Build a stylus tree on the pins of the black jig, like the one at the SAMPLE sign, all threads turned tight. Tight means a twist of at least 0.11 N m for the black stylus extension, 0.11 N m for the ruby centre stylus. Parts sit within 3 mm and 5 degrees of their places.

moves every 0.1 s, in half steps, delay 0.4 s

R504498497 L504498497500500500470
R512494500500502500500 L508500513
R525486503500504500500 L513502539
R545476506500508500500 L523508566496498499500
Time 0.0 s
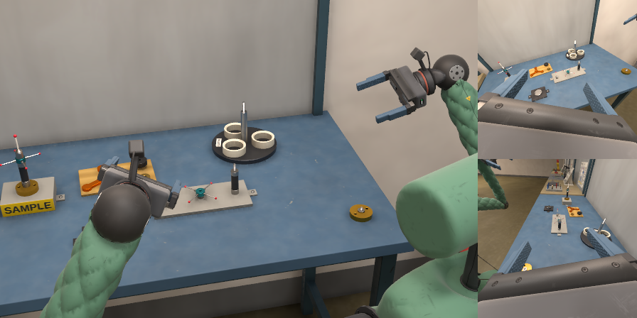C533 R574689606406527481474475593110e681775567 L453668500503531595593535485110e402758408

R562468508500510500500 L536516584491496493500
R555472507500508500500 L536514574489496493500
R533484504500504500500 L524510543492498497500
R516490500500502500500 L515506524496498497500
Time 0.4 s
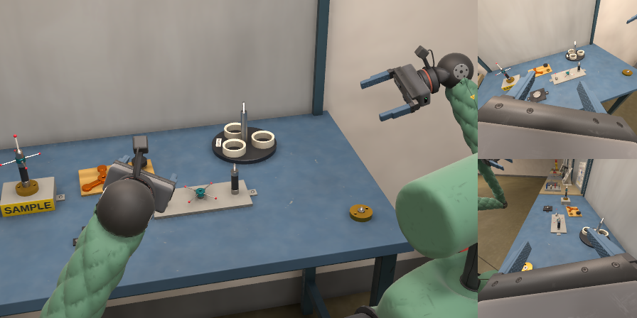C533 R579687607405528484477475594110e685774567 L455669509503532595593534485080e400752406

R510490501500502500500 L515506518497498496500
R512492500 L517504518496500497500
R514492500500502502500 L517504518496500497500
R514492500 L515504518496498497500
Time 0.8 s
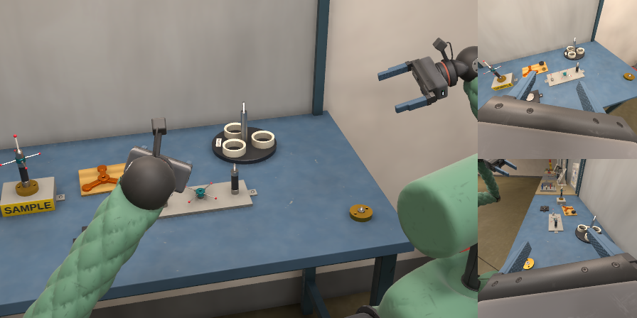C533 R587683608405528488481475595110e690771566 L461672521502538592594530486080e395733401

R514492500500502500500 L515506518496498497500e495464511
R512494500 L517506518496498497500
R510494501500502500500 L524510525494496497500e492528594
R508494499 L528512530492496497500e496542624
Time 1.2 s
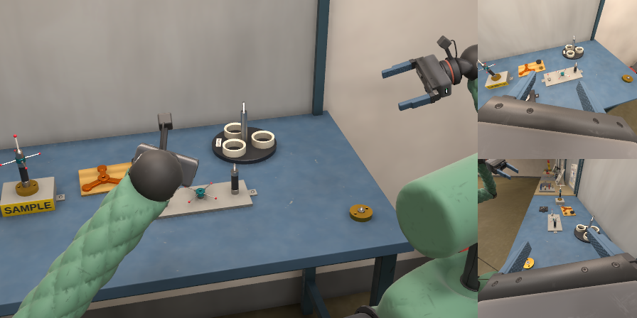C533 R589682609404527490482475595110e692771566 L464674525502541591595526486080e394721397

R508496499 L535514534491496495500
R508496499 L537514533491496493500
R508494497 L550520542487494494500
R506494497502502500500 L570530555483492492500
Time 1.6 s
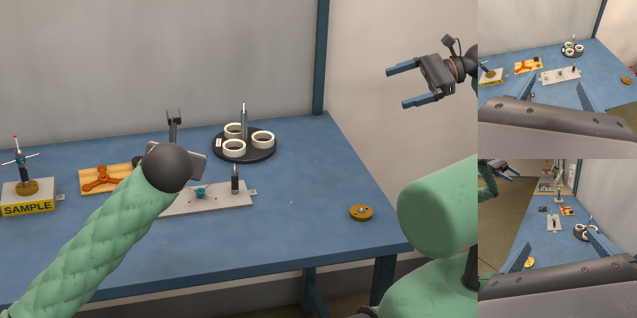C533 R591681609404528491484475595110e693770565 L468677531501546589596523487080e393723412

L585536563481490491500
L586538557481488491500e538494650
L587538549481488491500e542488634
L584536541481488491500e539476612
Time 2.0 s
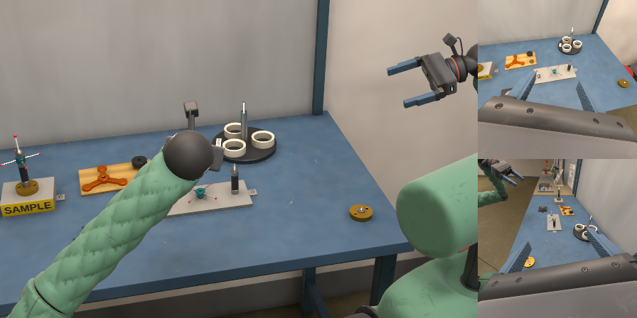C533 R592681609404528492484474595110e694770565 L479682541500554584598516489080e395728442

Re488508500 L575534534483490492500e527460583
L560526524487492494500e519458552
L538516515491494495500e510470531
L519506506e503478510
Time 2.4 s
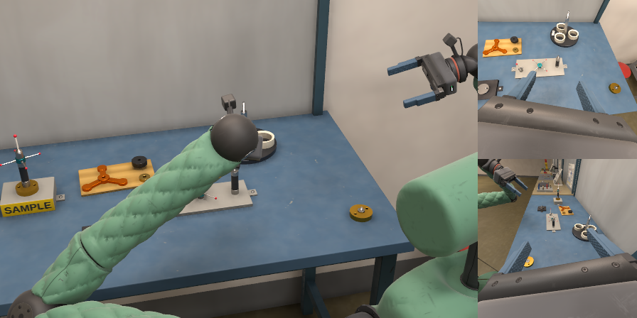C533 R592681609404528492484474595110e694769565 L497691553497567574600508497080e404725472

L506500499e498494498
Le497504496
hold
hold
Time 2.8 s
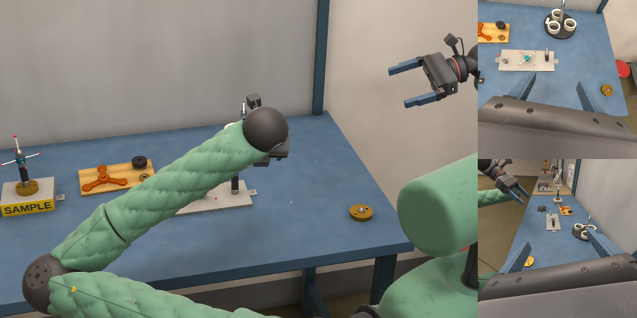C533 R592681610404528492484474595110e693770566 L507696558496572570600505501080e407716480

L500498498
hold
hold
R499494494 L499496494
hold
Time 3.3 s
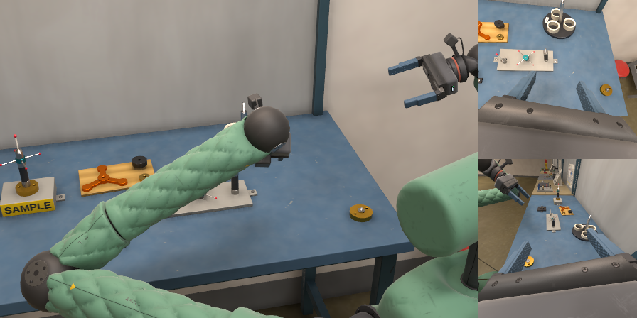C533 R592681609404528492484474595110e693770566 L507696558496572570600505501080e407715480

L499496496
L500496498
hold
Le500500498
Le492478485
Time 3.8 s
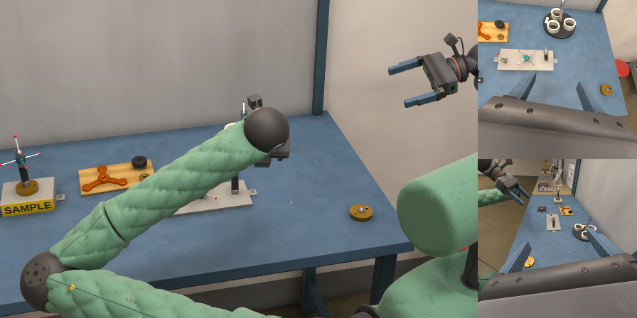C533 R592680609404528492484474595110e693770566 L507696557496572570600505501080e406715479

Le487464476
Le486458474
Le488454471
Le490456473
Le493456475
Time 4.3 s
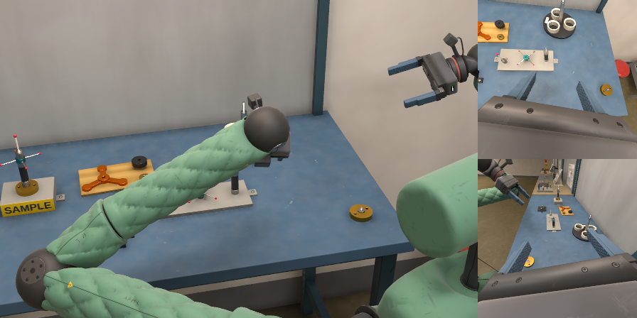C533 R592680609404528492484474595110e693770566 L507696558496572570600505501080e405710476

Le493462477
Le495460476
Le495456475
Le497460478
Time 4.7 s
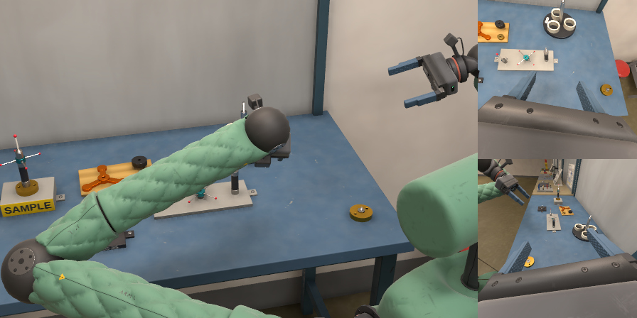C533 R592680609404528492484474595110e693770566 L507696558496572570600505501080e402699470

Le497464480
Le500464482
Le502462482
Le502468486
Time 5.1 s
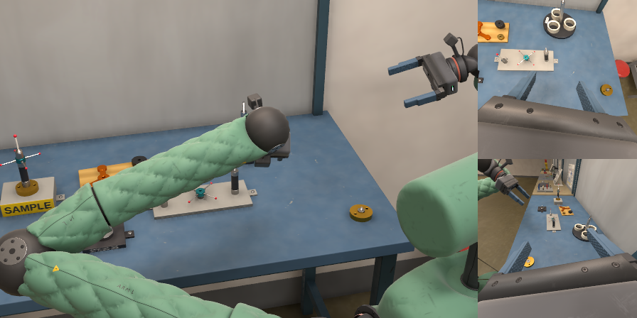C533 R592680609404528492484474595110e693770566 L507696557496572570600505501080e401689464

hold
hold
hold
hold
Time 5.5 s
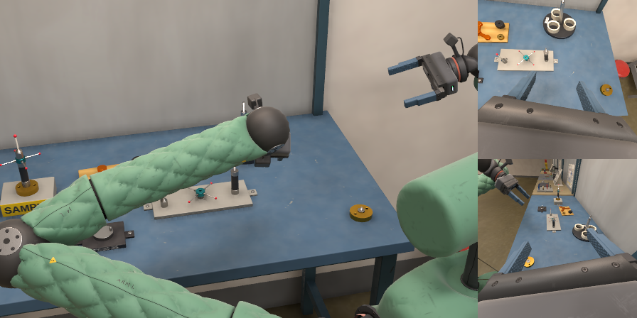C533 R592680609404528492484474595110e693770566 L507696557496572570600505501080e401680460

hold
L516504502
L535514505498498498500
L558528512492494497500e532486574
L577536518487490494500
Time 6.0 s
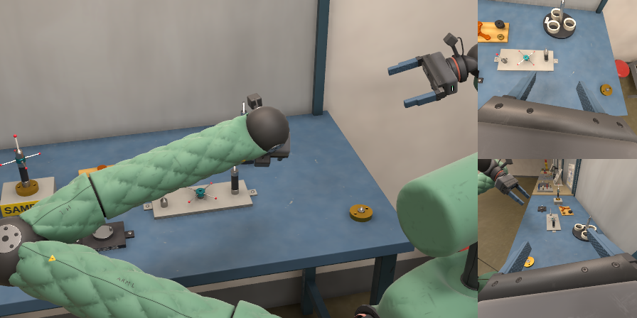C533 R592680609404528492484474595110e693770566 L507696557496572570600505501080e401679459

L590540520483488494500
L591544518483488494500
L589542516483486494500e569494610
L587542517483486494500e572496603
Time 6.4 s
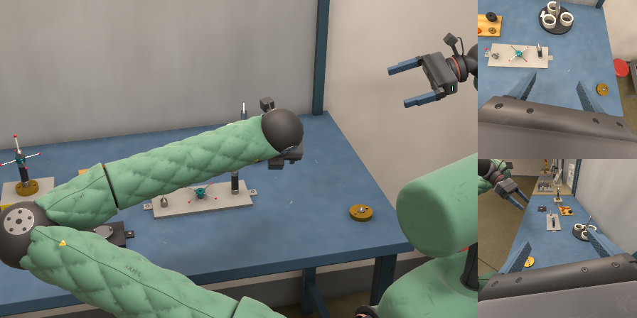C533 R592680609404528492484474595110e693770566 L518701560495576565600502505080e408676474

L589544516483486494500e578502600
L587546517483486494500e579510594
L587548519483486494500
L583548517483484496500
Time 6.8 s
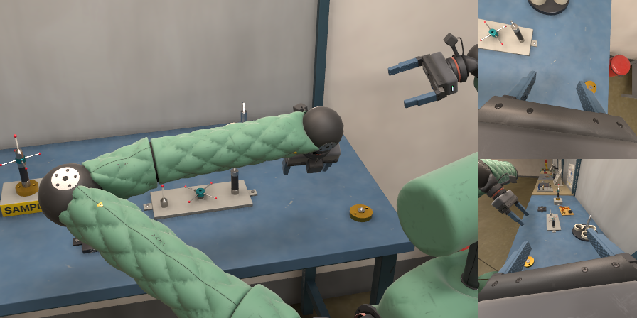C533 R592680609404528492484474595110e693770566 L538712565492584554599499515080e423674498

L581552515483484496500
L574558512485486496500
L554558509490490497500
L531552504494494499500e532530530
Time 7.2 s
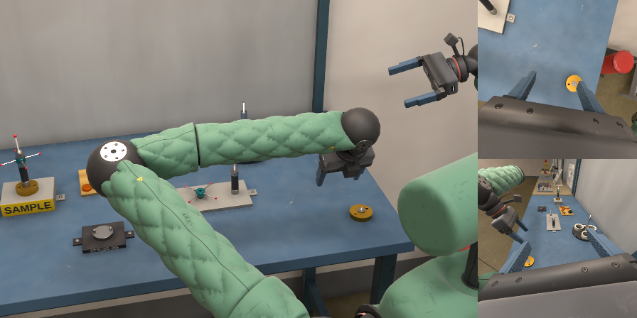C533 R592681609404528492484474595110e693770566 L558723570490591541596499527080e441675518

L514538500e514524516
L502520498
L499508496
hold
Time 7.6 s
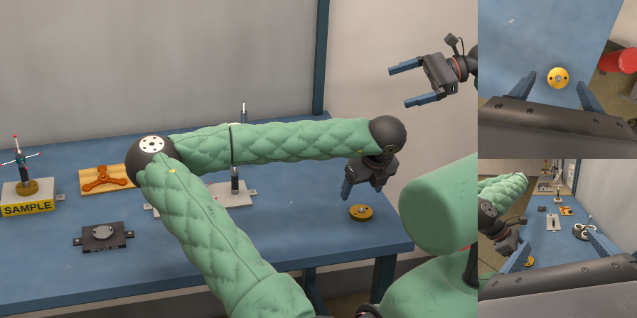C533 R592681609404528492484474595110e693770566 L570736572488594532594500535080e454682529

hold
hold
hold
hold
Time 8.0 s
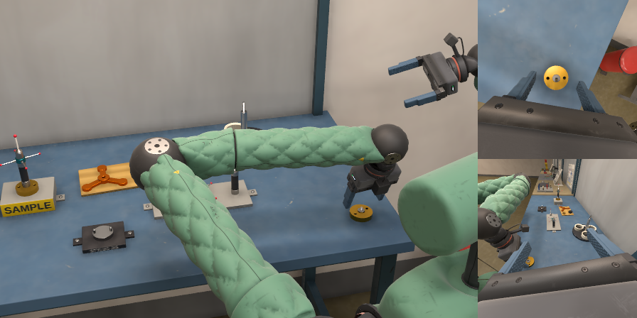C533 R592680609404528492484474595110e693770566 L571739572488594532594500535080e454683530

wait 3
L498512498
L496526499
L498534498
L498532498
L500524498
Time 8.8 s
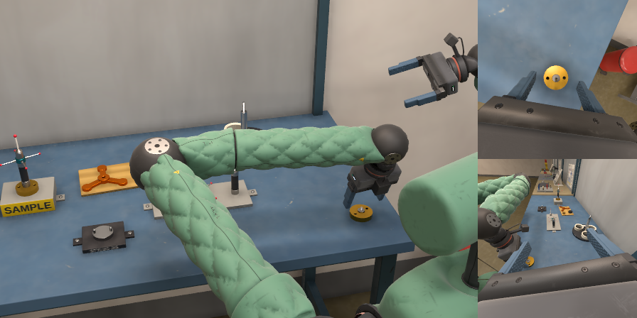C533 R592680609404528492484474595110e693770566 L571739572488594532594500535080e454684530

L500514498
L499504496
hold
L498498498
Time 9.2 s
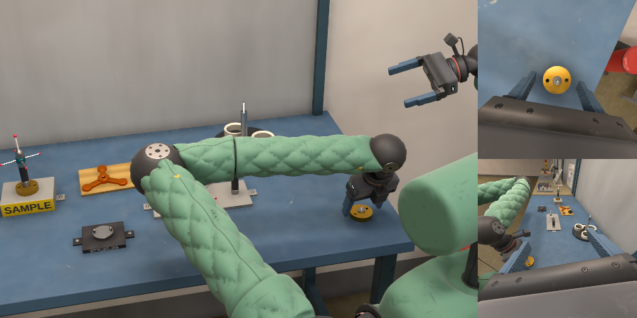C533 R592680609404528492484474595110e693770566 L570747573488594532594500535080e454688530

hold
hold
hold
L499496496500500500460
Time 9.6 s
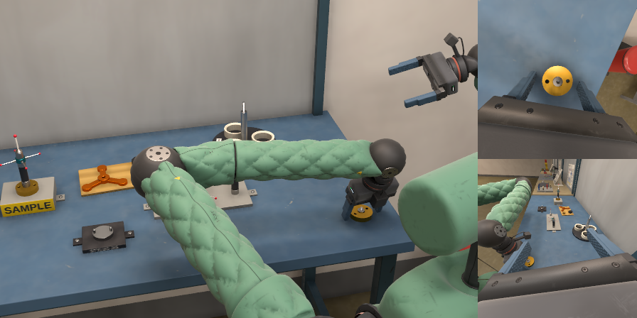C533 R592680609404528492484474595110e693770566 L570748572488594532594500535080e454689531

L499496496500500500460
L500498498500500500460
L500498498500500500460
L500498498500500500490
L500498498500500500490
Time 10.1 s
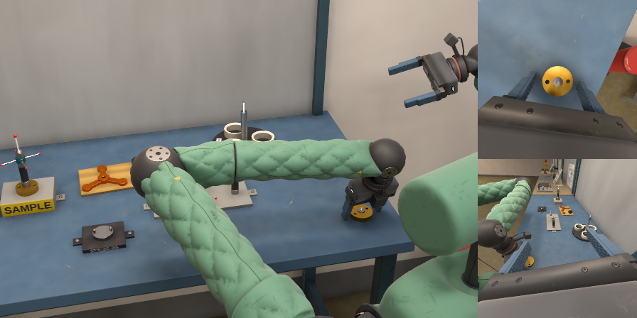C533 R592680609404528492484474595110e693770566 L570748572488594532594500535059e454689531

L498488498500500500490
L494468497
L473454494
L440452490500502500500
L412460488500504498500e423490440
L399470485500506498500
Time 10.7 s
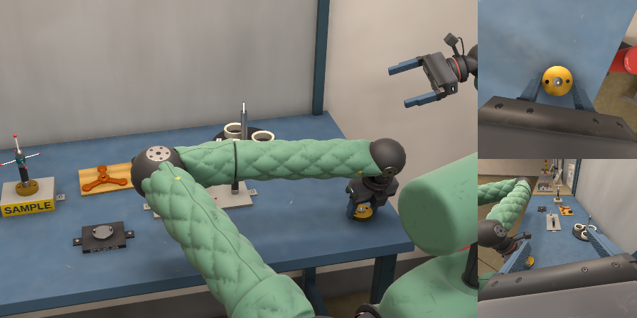C533 R592681609404528492484474595110e693770566 L570747573488594531594500535055e453687530

L395476486500508500500
L393480486500508502500
L395482486500508502500e420512416
L395484484500508500500e425512411
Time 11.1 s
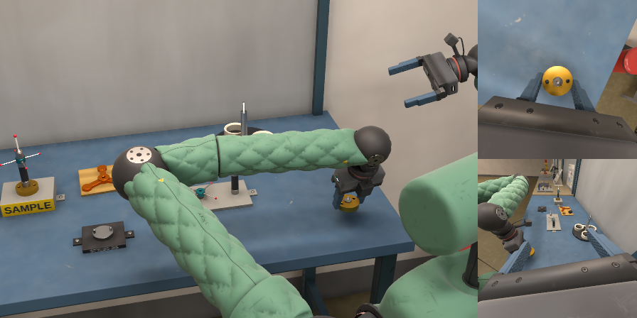C533 R592680609404528492484474595110e693770566 L556738571490594532595499533055e438684518

L393486484500506500500e427516407
L393488486500506500500e435520408
L391488486500508500500e439520403
L393490484500508500500e444518403
